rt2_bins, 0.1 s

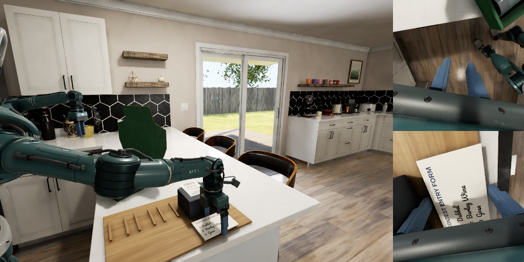R 488 -569 26, 5 -4 -100, -43 -90 1, 98. L 432 279 253, 0 -9 -100, -77 -63 6, 28. Base. Camera -3 -851 466, 79 58 -20, 59 -81 -1

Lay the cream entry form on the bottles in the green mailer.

0 128 128 128 128 128 128 41 128 128 128 128 128 128 190 128 128 128
